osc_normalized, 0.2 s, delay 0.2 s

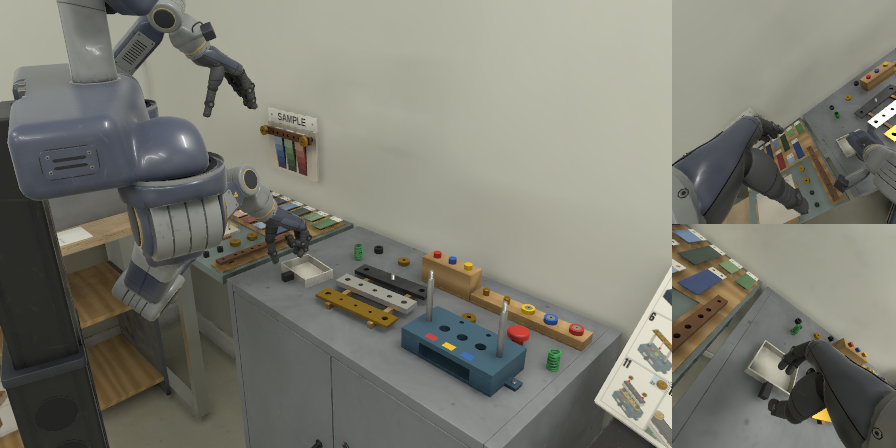R 390 218 972, 0 0 -100, 99 15 0, 46, tips 15 16 125, 24 77 126, 6 77 125, -10 40 66, -21 39 60. L 322 331 1303, 0 -1 -100, -97 -26 0, 96, tips 15 12 123, 21 -106 124, 4 -106 125, -13 -107 122, -28 -104 102. Base. Camera -36 -874 1555, 42 82 -40, 89 -46 -2

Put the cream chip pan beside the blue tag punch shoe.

[-0.002, 0.001, -0.094, -0.013, -0.006, -0.001, 0.05, 0.000, 0.000, 0.000, 0.000, 0.000, 0.000, 0.000, 0.000, 0.000, 0.000, 0.000, 0.000, 0.000, 0.000, 0.000, 0.000, 0.000, 0.000, 0.000, 0.000, 0.000, -1.00, 0.000, 0.000, 0.000, 0.000, 0.000, 0.000, 0.000, 0.000, 0.000, 0.000, 0.000, 0.000, 0.000, 0.000, 0.000, 0.000, 0.000, 0.000]
